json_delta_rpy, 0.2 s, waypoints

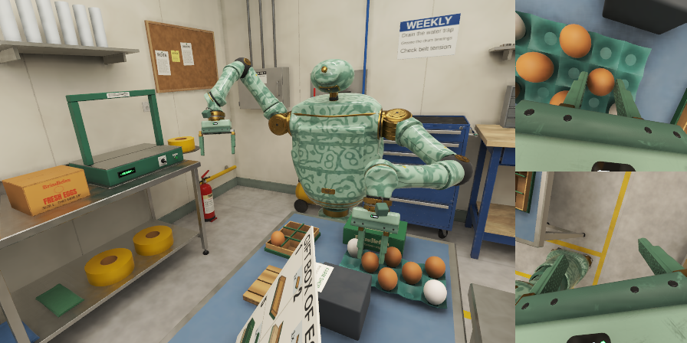R 436 -364 247, 30 15 -94, 43 -90 0, 110. L 618 229 50, 35 -1 -94, -3 -100 0, 41. Base. Camera 1289 284 501, -83 -46 -31, -47 88 -6

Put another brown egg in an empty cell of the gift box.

{"right": {"position": {"x": -0.1, "y": -0.2, "z": 0.0}}, "left": {"position": {"x": -0.9, "y": -0.4, "z": 16.4}, "rotation": {"roll": 0.0, "pitch": -0.1, "yaw": 0.0}, "grip": 0.35}}
